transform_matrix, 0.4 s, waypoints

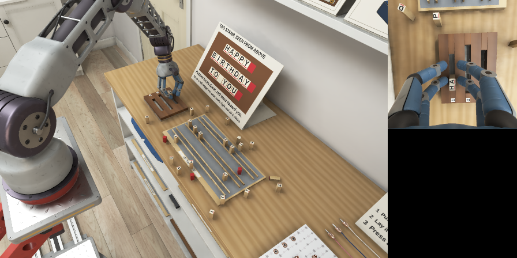R 746 326 51, 0 -29 -96, -100 1 0, 17, tips 18 -17 146, 18 16 147, -18 17 147, -18 -17 147. Base. Camera 294 -554 834, 38 59 -72, 85 -53 1
matrix: -0.006 -1.000 0.001 0.746 -0.956 0.005 -0.293 0.326 0.293 -0.003 -0.956 0.051; gripper: 0.017; thumb: 0.018 -0.017 0.146; index: 0.018 0.016 0.147; middle: -0.018 0.017 0.147; ring: -0.018 -0.017 0.147
base: 0.000 0.000 0.000

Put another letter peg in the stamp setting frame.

matrix: -0.005 -1.000 -0.003 0.747 -0.954 0.005 -0.300 0.322 0.300 0.001 -0.954 0.077; gripper: 0.021; thumb: 0.018 -0.019 0.146; index: 0.018 0.018 0.147; middle: -0.018 0.018 0.146; ring: -0.018 -0.018 0.146
